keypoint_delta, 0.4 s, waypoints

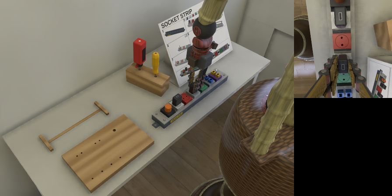R 202 798 848, 0 100 0, -68 0 73, 23. Base. Camera 879, 0 72 69, 100 0 0

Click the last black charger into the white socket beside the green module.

R499500500515499485489499513 B500500500
